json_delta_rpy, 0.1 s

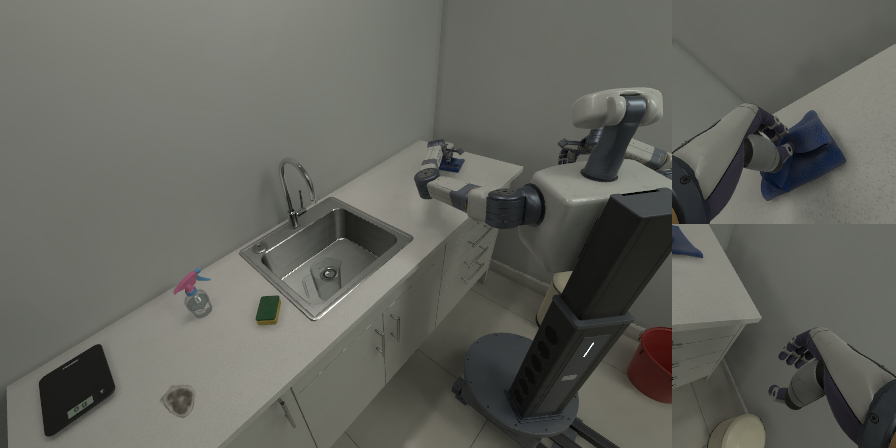R 469 -250 1043, 15 -4 -99, 96 -24 15, 42, tips 15 18 124, 21 75 125, 4 75 125, -12 76 122, -28 77 110. L 804 109 961, 31 -22 -93, -75 54 -38, 0, tips 21 -46 121, 22 -64 127, 4 -58 125, -13 -54 122, -28 -56 109. Camera -648 694 1755, 79 2 -61, -6 -99 -12

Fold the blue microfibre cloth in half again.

{"left": {"grip": 0.16, "thumb": {"thumb_x": -0.7, "thumb_y": 5.5, "thumb_z": 0.7}, "index": {"index_x": -0.1, "index_y": -2.1, "index_z": 0.5}, "middle": {"middle_x": 0.1, "middle_y": -1.9, "middle_z": 0.4}, "ring": {"ring_x": 0.0, "ring_y": -1.7, "ring_z": -0.1}, "little": {"little_x": 0.0, "little_y": -1.3, "little_z": 0.0}}}
